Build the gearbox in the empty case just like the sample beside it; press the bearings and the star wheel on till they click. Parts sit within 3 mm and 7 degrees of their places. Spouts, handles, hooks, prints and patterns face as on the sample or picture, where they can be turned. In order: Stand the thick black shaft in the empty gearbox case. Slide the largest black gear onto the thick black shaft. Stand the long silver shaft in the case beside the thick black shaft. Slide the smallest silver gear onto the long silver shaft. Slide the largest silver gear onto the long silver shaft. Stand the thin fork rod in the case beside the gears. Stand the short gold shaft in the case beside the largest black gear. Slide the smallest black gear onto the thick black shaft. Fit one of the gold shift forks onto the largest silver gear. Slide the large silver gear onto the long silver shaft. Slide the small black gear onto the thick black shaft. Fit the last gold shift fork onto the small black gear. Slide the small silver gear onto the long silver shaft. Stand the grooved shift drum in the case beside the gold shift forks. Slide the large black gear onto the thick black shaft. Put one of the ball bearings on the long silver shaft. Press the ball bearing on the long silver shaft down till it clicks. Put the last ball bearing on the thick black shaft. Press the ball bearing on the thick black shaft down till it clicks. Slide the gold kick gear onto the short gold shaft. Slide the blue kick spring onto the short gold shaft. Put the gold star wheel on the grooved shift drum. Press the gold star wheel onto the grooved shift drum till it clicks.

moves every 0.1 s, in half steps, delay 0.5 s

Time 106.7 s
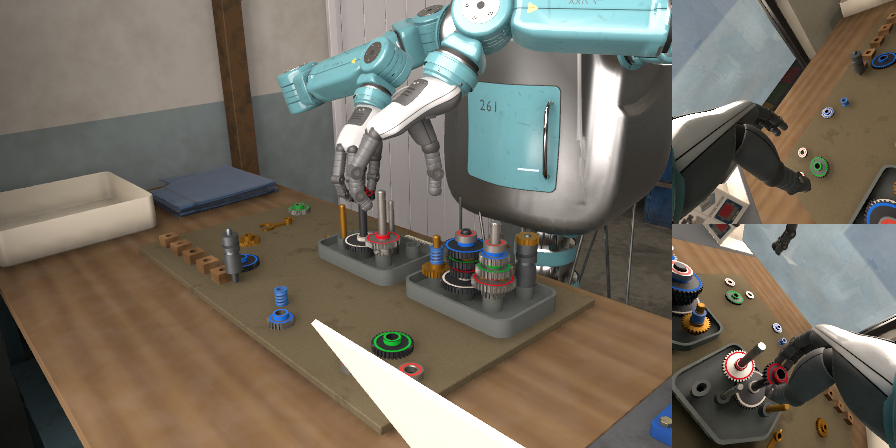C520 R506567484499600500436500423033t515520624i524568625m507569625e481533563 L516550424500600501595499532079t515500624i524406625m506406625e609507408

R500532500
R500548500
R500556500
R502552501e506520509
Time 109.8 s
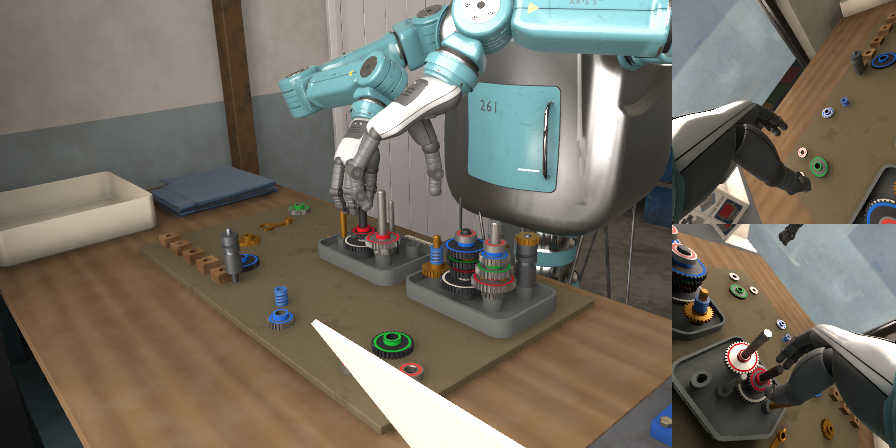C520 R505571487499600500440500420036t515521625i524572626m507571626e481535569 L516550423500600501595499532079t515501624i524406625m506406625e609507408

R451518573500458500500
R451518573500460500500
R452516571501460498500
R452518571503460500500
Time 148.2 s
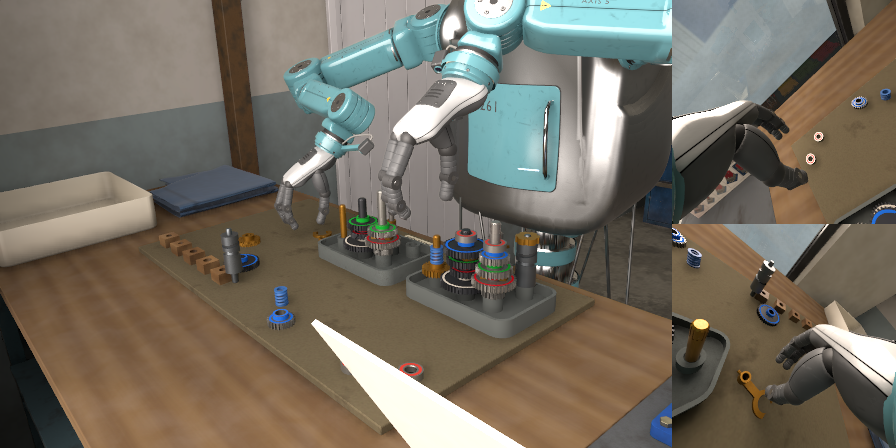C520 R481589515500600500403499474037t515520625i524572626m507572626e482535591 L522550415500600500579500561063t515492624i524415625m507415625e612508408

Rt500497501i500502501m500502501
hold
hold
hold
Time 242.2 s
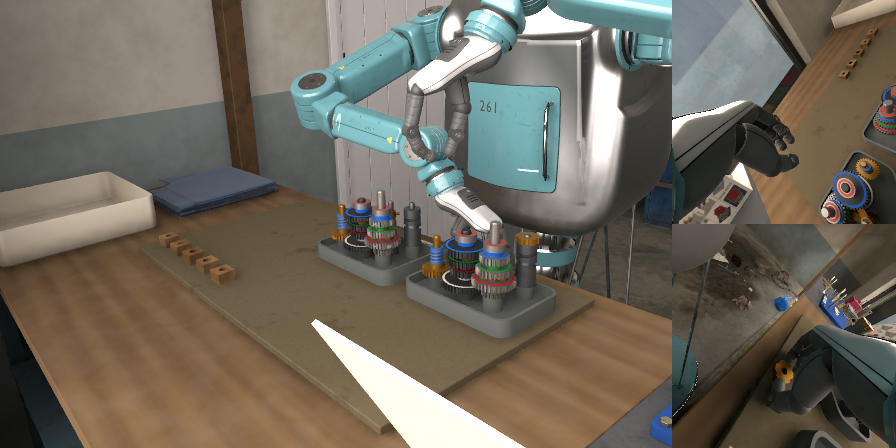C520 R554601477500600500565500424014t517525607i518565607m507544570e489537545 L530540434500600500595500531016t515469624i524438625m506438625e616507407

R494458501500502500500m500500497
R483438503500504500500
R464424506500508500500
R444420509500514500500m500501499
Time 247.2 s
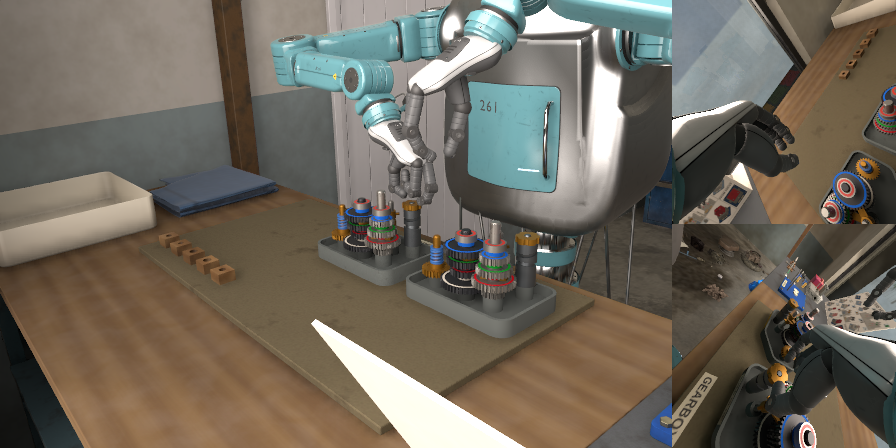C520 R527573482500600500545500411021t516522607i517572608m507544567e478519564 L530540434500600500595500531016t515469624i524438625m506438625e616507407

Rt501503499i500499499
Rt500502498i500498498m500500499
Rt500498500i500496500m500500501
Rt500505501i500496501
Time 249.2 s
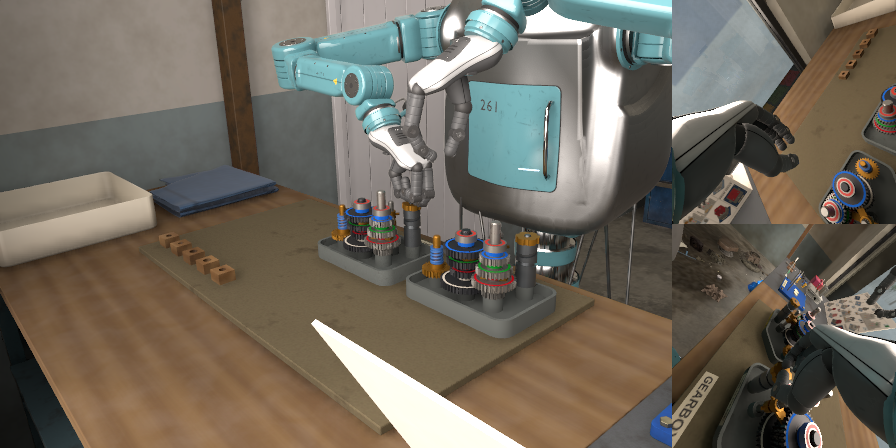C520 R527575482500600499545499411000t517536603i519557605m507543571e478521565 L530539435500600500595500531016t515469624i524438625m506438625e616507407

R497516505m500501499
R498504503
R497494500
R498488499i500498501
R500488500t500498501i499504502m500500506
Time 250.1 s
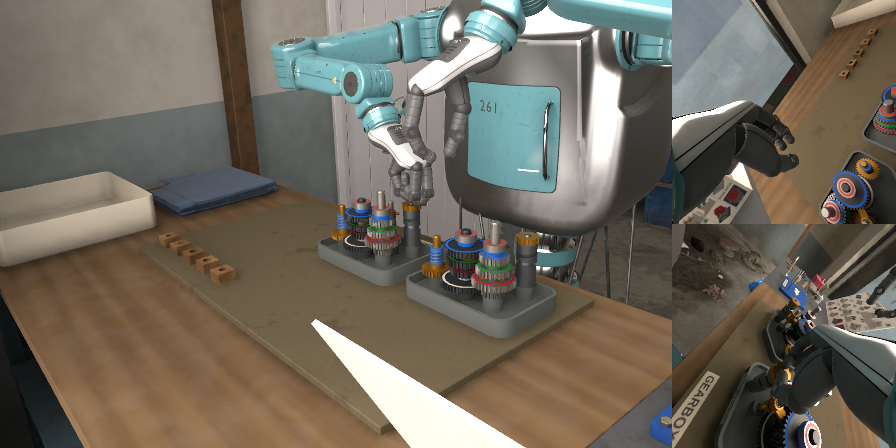C520 R527575482500600500545500411000t518536605i519556606m507544566e478520565 L530540434500600500595500532016t515469624i524438625m506438625e616507407

R500496500t500496501i500504500 L500500500t500505500i500495500m500495500
R500484500t499491501i499510500m499500502 Lt500510500i500489500m500490500
R496468502t498486501i498515500 Lt501515500i500485500m500485500
R488446506t498485503i497517503 Lt501517500i500483500m500483500
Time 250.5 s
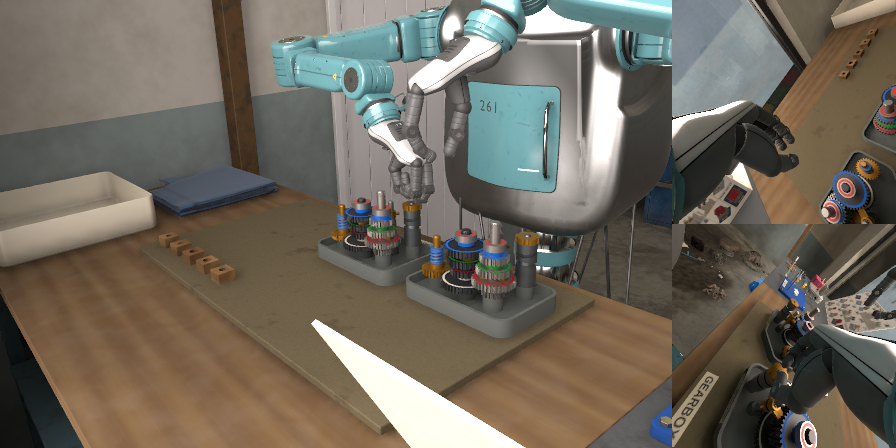C520 R527573482500600500545500411003t518534606i518560608m507544571e478520565 L530539434500600500595500531016t515469624i524438625m506438625e616507407

R475432514t497485508i498514507m500500501 Lt500514500i500487500m500487500
R459424523t497489508i499508507
R445426532t498493505i500505505
R434430537 Lt500501500
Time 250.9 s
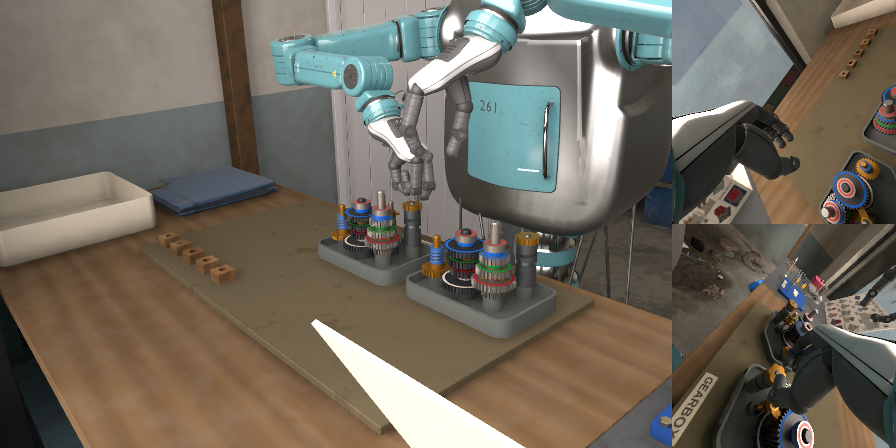C520 R527571482500600500545500411012t517528607i518566608m506544573e478519565 L530539434500600500595500532029t515475624i524431625m506431625e616507407

R430438539
R437446536t501499500
R447454529e503480537
R463468520
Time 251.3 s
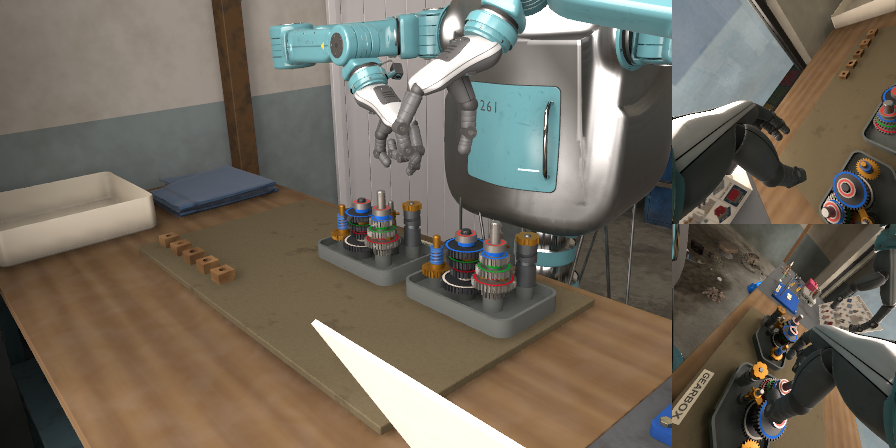C520 R521557486500600500545500411036t514512615i515582615m506544574e477512570 L530539434500600500595500531059t515490624i524416625m506416625e616507407

R476482513
R488492506
hold
hold
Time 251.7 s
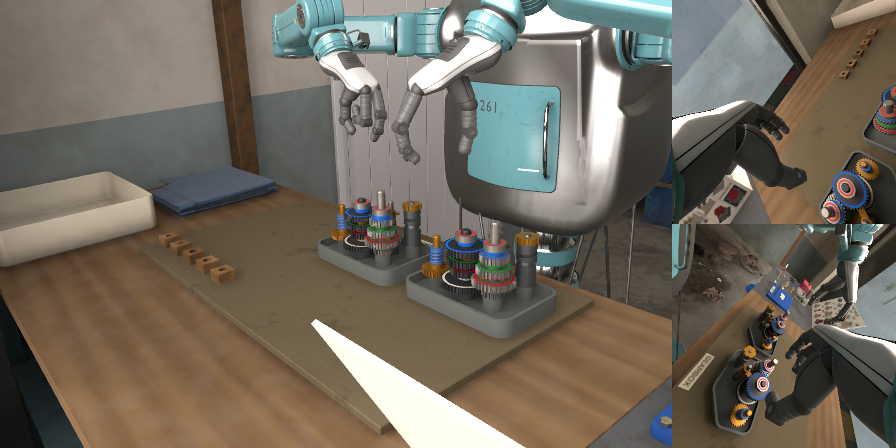C520 R506543494500600500545500411040t515509615i515584616m506544574e477507583 L530539434500600500595500531060t515491624i524416625m506416625e616507407

hold
hold
hold
hold
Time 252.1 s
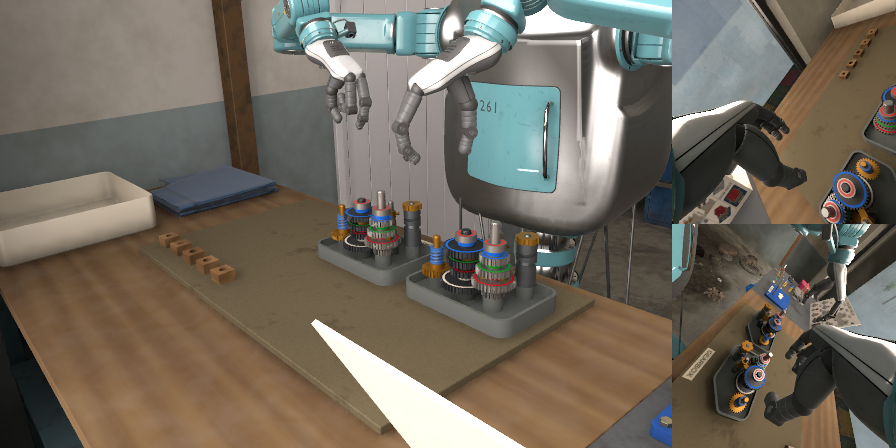C520 R503541496500600500545500411040t515509615i515584616m506544574e477506585 L530539434500600500595500532060t515491624i524416625m506416625e616507407

hold
hold
hold
hold
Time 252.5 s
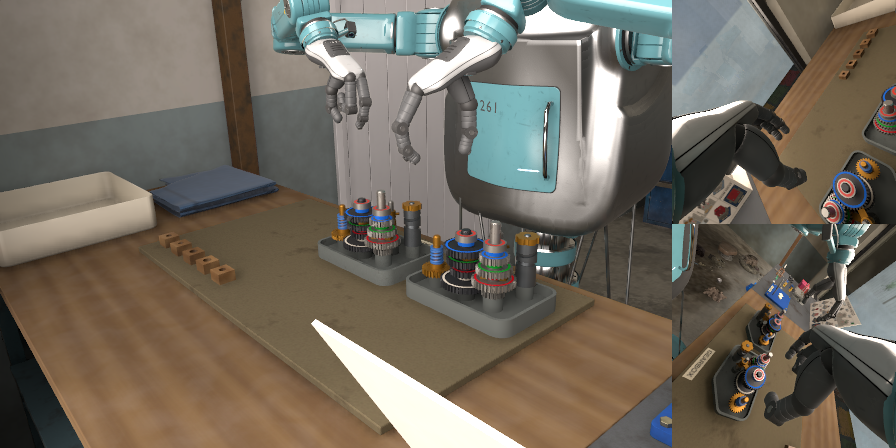C520 R503541496500600500545500411040t515509615i515584616m506544574e477506585 L530539434500600500595500531060t515491624i524416625m506416625e616507407

hold
hold
hold
hold
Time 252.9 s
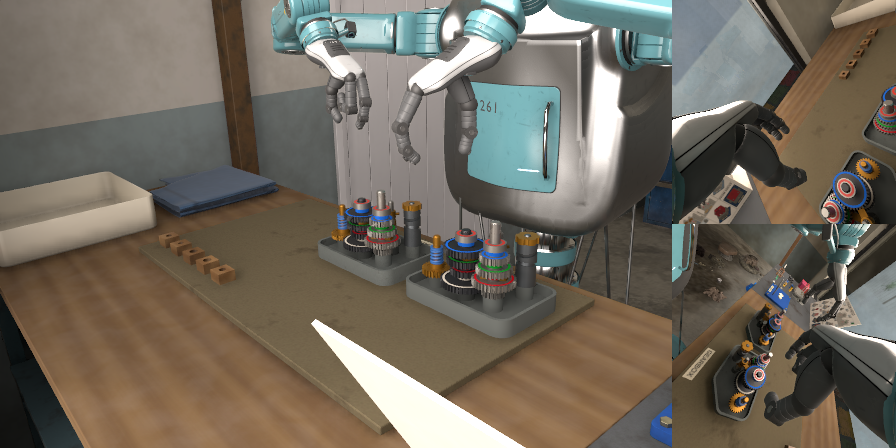C520 R503541496500600500545500411040t515509615i515584616m506544574e477506585 L530539434500600500595500531060t515491624i524416625m506416625e616507407

done
